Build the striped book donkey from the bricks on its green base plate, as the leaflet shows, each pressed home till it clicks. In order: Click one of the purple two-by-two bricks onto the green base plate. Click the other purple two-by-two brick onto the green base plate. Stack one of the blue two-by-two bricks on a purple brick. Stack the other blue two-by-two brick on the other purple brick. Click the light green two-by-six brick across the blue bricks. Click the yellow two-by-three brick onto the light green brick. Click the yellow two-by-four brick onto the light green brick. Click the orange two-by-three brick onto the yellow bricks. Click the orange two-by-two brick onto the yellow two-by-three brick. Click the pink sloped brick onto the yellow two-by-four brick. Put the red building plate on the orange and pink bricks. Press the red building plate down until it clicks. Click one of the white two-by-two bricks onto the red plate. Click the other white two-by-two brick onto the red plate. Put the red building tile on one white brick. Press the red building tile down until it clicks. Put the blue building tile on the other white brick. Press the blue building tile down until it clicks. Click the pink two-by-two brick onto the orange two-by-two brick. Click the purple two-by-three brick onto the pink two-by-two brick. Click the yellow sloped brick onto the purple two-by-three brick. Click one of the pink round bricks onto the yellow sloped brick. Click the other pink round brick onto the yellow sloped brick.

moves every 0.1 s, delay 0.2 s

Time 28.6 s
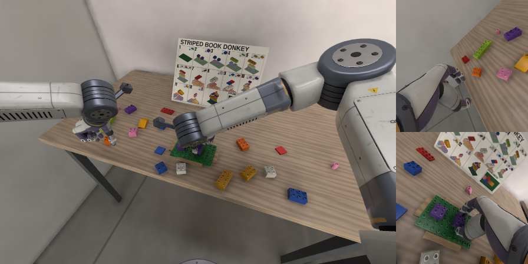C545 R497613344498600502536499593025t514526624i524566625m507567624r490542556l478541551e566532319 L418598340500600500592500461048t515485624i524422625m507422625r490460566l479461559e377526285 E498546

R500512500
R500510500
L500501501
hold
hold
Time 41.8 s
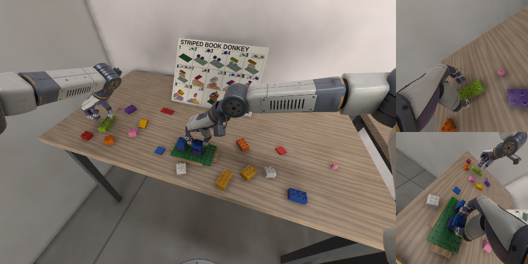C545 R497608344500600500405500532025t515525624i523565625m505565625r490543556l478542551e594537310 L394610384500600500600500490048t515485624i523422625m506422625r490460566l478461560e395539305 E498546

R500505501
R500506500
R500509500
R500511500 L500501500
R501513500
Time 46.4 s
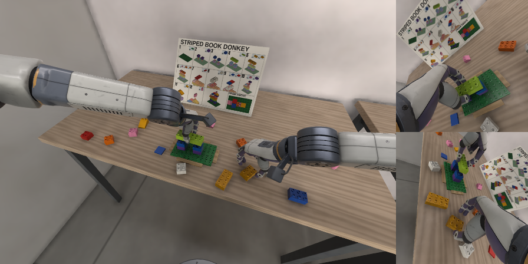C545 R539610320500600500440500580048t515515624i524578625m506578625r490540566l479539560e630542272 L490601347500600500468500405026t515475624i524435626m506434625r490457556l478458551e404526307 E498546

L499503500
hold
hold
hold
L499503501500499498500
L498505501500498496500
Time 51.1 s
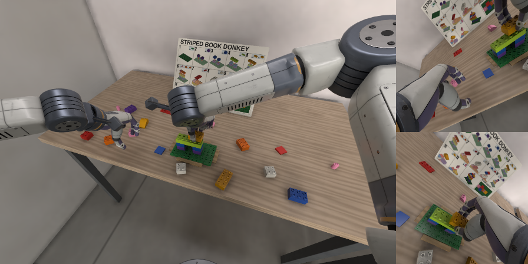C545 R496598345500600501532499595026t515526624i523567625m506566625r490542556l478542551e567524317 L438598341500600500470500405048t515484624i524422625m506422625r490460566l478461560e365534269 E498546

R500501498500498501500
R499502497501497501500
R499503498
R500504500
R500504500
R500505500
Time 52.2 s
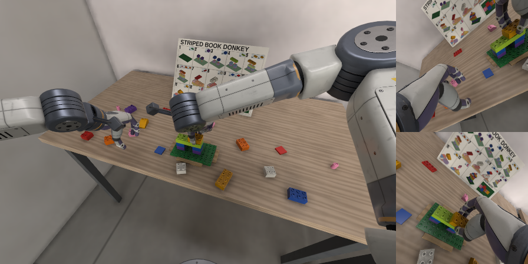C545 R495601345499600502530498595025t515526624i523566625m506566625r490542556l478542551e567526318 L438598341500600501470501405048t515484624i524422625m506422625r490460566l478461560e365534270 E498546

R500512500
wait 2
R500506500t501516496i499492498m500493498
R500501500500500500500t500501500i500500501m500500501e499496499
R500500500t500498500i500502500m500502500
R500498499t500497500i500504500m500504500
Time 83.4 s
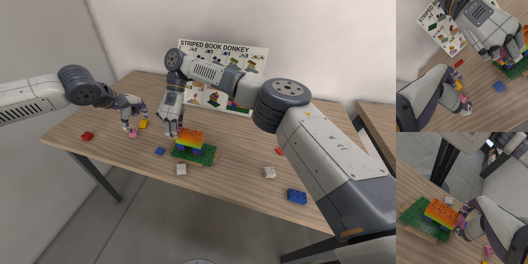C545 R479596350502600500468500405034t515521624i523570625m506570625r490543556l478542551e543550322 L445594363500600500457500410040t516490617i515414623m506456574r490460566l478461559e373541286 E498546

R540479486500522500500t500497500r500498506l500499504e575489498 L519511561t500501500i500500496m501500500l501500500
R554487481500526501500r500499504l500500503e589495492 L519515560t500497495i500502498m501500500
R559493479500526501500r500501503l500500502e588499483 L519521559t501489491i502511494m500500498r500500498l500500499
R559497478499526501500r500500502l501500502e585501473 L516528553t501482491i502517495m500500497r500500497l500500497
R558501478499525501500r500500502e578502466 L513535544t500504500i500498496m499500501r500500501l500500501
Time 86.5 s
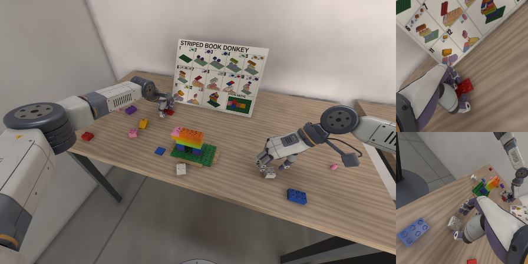C545 R558611321500600500400500502048t515515624i523578625m506579625r490540566l479539560e634554262 L460623407500600501457501410017t517477607i517433608m506456574r490460566l479461560e412560314 E498546

Lt500495498i501507497l501500497
Li501507498m500500497r500500497
Lt500494499i501508498m500500497r500500497l501499497
Lm500500497r500500497
L500500500m500500497r500500497l500500498
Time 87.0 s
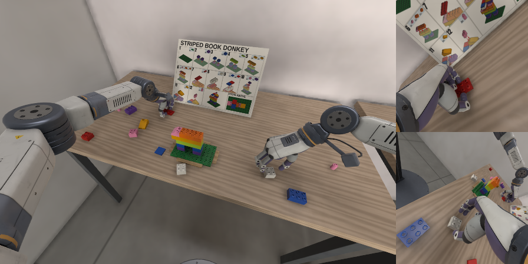C545 R558611321500600500400500502048t515515624i523578625m506579625r490540566l479539560e634554262 L460623407500600500457501410015t517475606i517433607m506456570r490460562l479460556e412560314 E498546

L500497500m500500497r500500497l500500498
L500486499
L500472498500501500500t500494497m500500497r500499497l500499498
L504460491500508500500e490479498
L509454480499518499500
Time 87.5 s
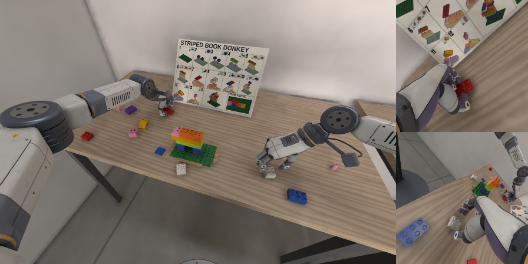C545 R558611321500600500400500502048t515515624i523578625m506579625r490540566l479539560e634554262 L460617407500600500457500410015t517475607i517433608m506456566r490459558l479460553e410557313 E498546

L514454469499526499500m500499498r499499499l500499499
L518457459498531498500
L522464453498533498500
L524469449498535499500r500498499e488493493
Re500497502 L525474446497535499500e493494496
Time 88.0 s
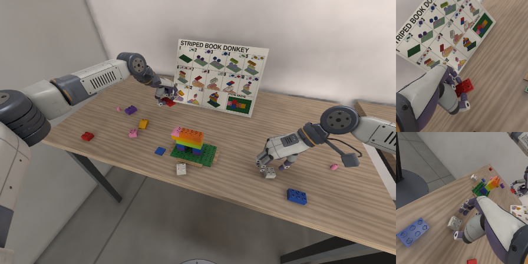C545 R558611321500600500400500502048t515515624i523578625m506579625r490540566l479539560e634554262 L467596390502600498422500437016t517475607i517433608m506455563r490458556l478458551e401550310 E498546

R500500500 L525478446497535499500e497497498
L525484446497536499500e502501501
L525490447497536499500e508502505
L524495451496535500500
L520501458496532500500
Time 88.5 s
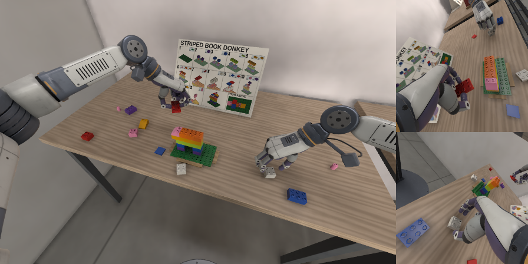C545 R558611321500600500400500502048t515515624i523578625m506579625r490540566l479539560e634553262 L480585362500600495400500495016t517475607i517433608m506455563r490457556l478458551e400548309 E498546

L515510469497525500500
L509518482498516500500
L504520491499508500500
L501515497
L500510499
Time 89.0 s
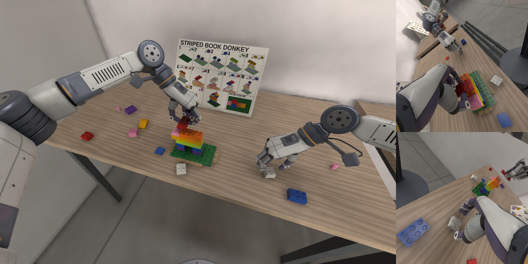C545 R558611321500600500400500502048t515515624i523578625m506579625r490540566l479539560e634553262 L486591348497600492406500533016t517475607i517433608m506455563r490457556l478458551e405553311 E498546

L500507501
L500505501
L500504500
hold
hold
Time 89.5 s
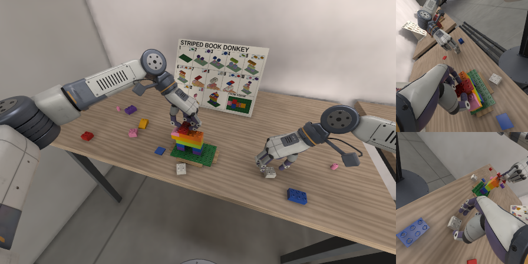C545 R558611321500600500400500502048t515515624i523578625m506579625r490540566l479539560e634553262 L486594348497600492406500533016t517475607i517433608m506455563r490457556l478458551e405555311 E498546

hold
L499501499e498498499
L498502497e496499498
L498503497e496499498
L499503499
L500502500
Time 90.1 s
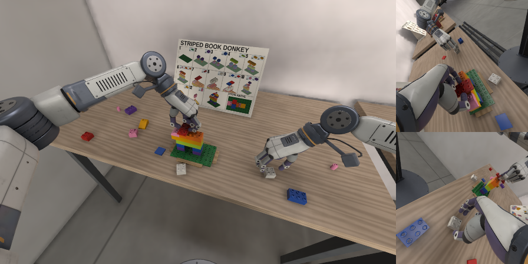C545 R558611321500600500400500502048t515515624i523578625m506579625r490540566l479539560e634553262 L486595347497600492405500533016t517475607i517433608m506455563r490457556l478458551e404555311 E498546

L500502500
L500503500
L500504500
L500504500
L500505500
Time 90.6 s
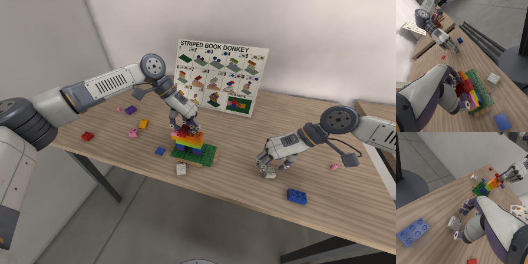C545 R558611321500600500400500502048t515515624i523578625m506579625r490540566l479539560e634553262 L486596347497600492405500533016t517475607i517433608m506455563r490457556l478458551e404555311 E498546

hold
L500505500500500500500
hold
hold
L500502500t500497499i501504499
L500500500t500500501i500501500
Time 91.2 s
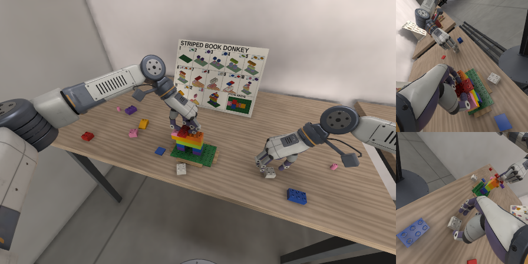C545 R558611321500600500400500502048t515515624i523578625m506579625r490540566l479539560e634553262 L486597348498600492405501533016t517475606i517433607m506455563r490457556l478458551e404556311 E498546

L500499500t500502500i500498500
L500498500t499505501i499496500
L500496500t499505500i499495500
L500494500501500500500m500500502r500501501l500501501
L496493502504500499500t500501499m500501506r500501502l500500503
L490493504508500497500i500499500r500502506l501502505
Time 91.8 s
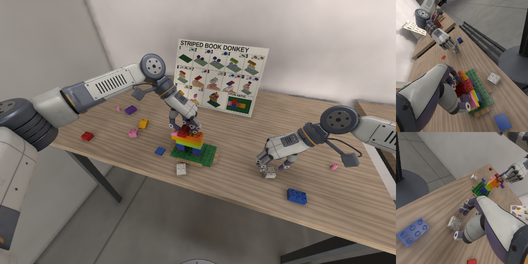C545 R558611321500600500400500502048t515515624i523578625m506579625r490540566l479539560e634553262 L486595347498600492405500533023t516480607i517428608m506455563r490457556l478458551e404555311 E498546

L485496507m500500506r500501504l500501503
L484501508m500500506r500501506l501502504
L490505506r500501505
L497507502r500501503l501501503
L500509500r500500502
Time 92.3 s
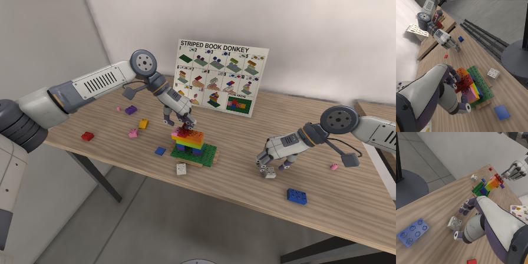C545 R558611321500600500400500502048t515515624i523578625m506579625r490540566l479539560e634553262 L480594351500600500405500533024t516480606i516427608m506456572r490459563l478461557e399555308 E498546

L499511500r500500501
L499512501
L499513501
Li499498502
L499511501i499498503
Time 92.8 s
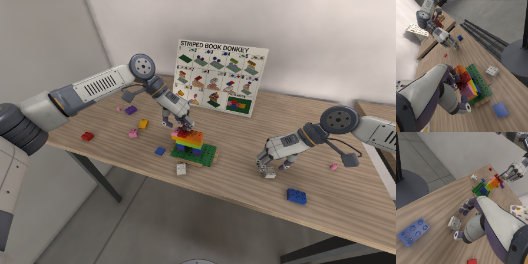C545 R558611321500600500400500502048t515515624i523578625m506579625r490540566l479539560e634553263 L480596351502600500406502533023t516480606i517428606m506456574r490460566l479461559e399557309 E498546

Le501498501
Li499497504
hold
Li499497505
R501503502t500505500i500495500m500495500 L498501501500499502500t499504501i498491505
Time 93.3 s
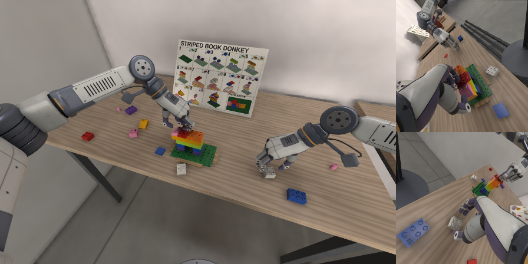C545 R558611321500600500400500502048t515515624i523578625m506579625r490540566l479539560e634553263 L480597351502600500406502533023t516480606i517428606m506456574r490460566l479461559e398557308 E498546

R502508501 L497484500500497501500i498489505
R502513501t500505500m500495500 L491474498500490500500i498489503
R501515500t500504500i500496500m500495500 L480473494500479500500t500501500i499495500
R500511499t500504500i500496500m500496500 L469484491500471501500i501503498e460487471
R499505499t500504500i500496500m500495500 L462492491500468501500i501505498e457487464
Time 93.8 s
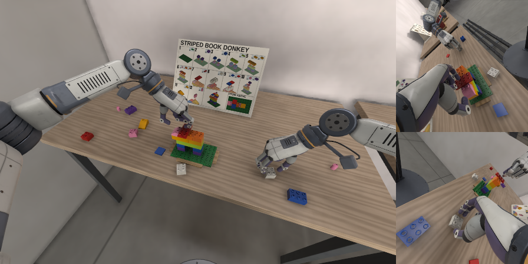C545 R558616321500600500400500502037t515520624i523573625m506572625r490540566l479539560e634554262 L475588349502600500402502518033t516484607i515416610m506456574r490460566l479461559e391553304 E498546

Rt500504500i500496500m500495500 L459498491500468501500i501504498
Rt500504500i500496500m500495500 L458502490500467501500
R500500500t500499500i500496500m500501500 L458506490500467500500
Rt500506499i500498500m500498499 L458510490499467500500
R499492501t501519495i499494498m499492497r500500498l500501498 L461515491499469500500
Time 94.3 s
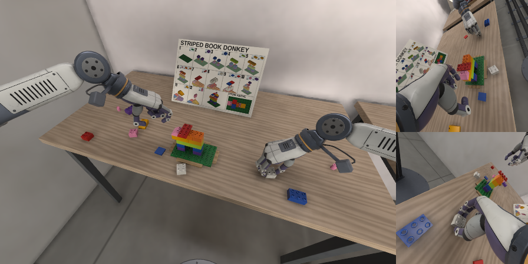C545 R559617321500600500400500502029t515523625i524568625m506567626r490540566l479539560e634554262 L457587345501600501406501466030t516484607i516422608m506456574r490460566l479461559e371549283 E498546

R497475501t503530490i499489496m499487495r500500497l501500497 L467519493499471501500
R488460504500501500500t503531489i498486495m499485494r500500497l501500497 L475521494500476501500
R475452508500504500500i498485495m500484494r500500497l501500497 L483522496500483501500
R461453512499506499500r500500497 L491518498500491500500
R451458516499506499500r500500497l500500498e482484542 L497510500
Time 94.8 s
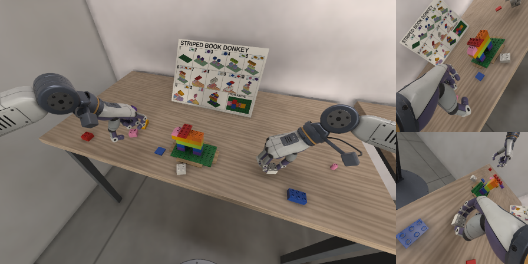C545 R553603322500600501400500504026t515526624i523567625m506567625r490540563l479539556e633552265 L439597341500600500435500424030t516484607i516422608m506456574r490460566l479461559e362551268 E498546

R446465518500506500500r500500497l500500498e476482547
R442469519500507501500e469480549
R440474518500507501500r500501497l500501498 Le500498501
R438478519500507500500
R436481520501507500500
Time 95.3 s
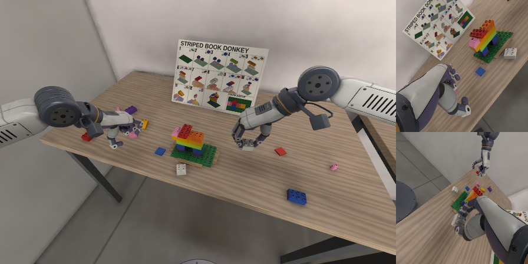C545 R526585331500600499401500516026t515526624i523567625m507567625r490540559l479540553e620542289 L439599341500600500438500422030t516484607i516422608m506456574r490460566l479461559e362552267 E498546

R436486519501507500500r499501499l500501499
R437490520501507501500
R440497519501508501500e448487530
R451507515500507500500r500502499l500501499e457492522
R470517510501505500500e474500513
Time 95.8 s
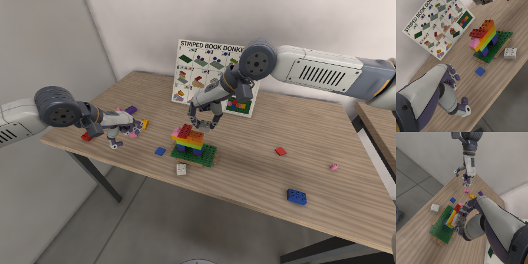C545 R496578341500600500404500527026t515526624i523567625m507567625r490541557l478541552e594534310 L439600341500600500438500422030t516484607i516422608m506456574r490460566l479461559e362552267 E498546

R487520505e488506507
R497517502e497507503
R500511501500500501500e501506501
R501508500
R501505500
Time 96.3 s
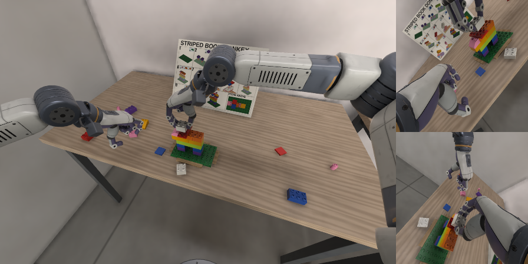C545 R484585344500600500405500532026t515526624i523567625m507567625r490543556l478542551e586535314 L438599341500600500438500422030t516484607i516422608m506456574r490460566l479461559e362551267 E498546

R501504500
hold
R500501500
hold
hold
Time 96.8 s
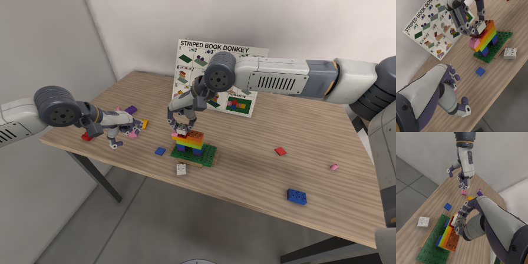C545 R485588344500600500405500532026t515526624i523567625m507567625r490543556l478542551e587537314 L439599341500600500438500422030t516484607i516422608m506456574r490460566l479461559e362551267 E498546

R500503499501499500500
R500505499502499500500
R500505500502499500500
R500505500
R500507500
R500508500
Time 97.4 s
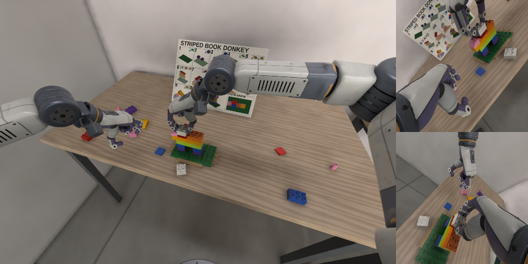C545 R485590344500600502405499531026t515526624i523567625m507567625r490543556l478542551e587537314 L439599341500600500438500422030t516484607i516422608m506456574r490460566l479461559e362551267 E498546

R501511500
R501513500
hold
R501510500
hold
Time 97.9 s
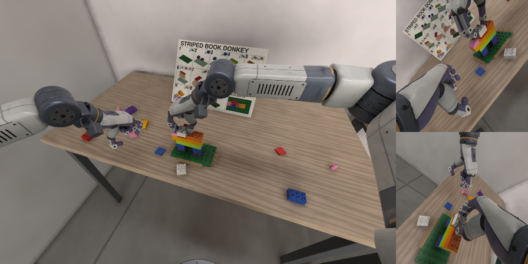C545 R484591344499600503405498531025t515526624i523567625m507566625r490543556l478542551e587538315 L439599341500600500438500422030t516484607i516422608m506456574r490460566l479461559e362551268 E498546

hold
R500505500t501516496i499493499m499492498
R500501500500500500500t501500500i500499500m500499500
R500500500t500498500i500502500m500502500
R501498500t500496500i500504500m500504500
R500485499500502500500t500490500i500511500m500511500r500499502l500499501
R499471497500505500500i500511500m500510500r500500504l501497503e499480496
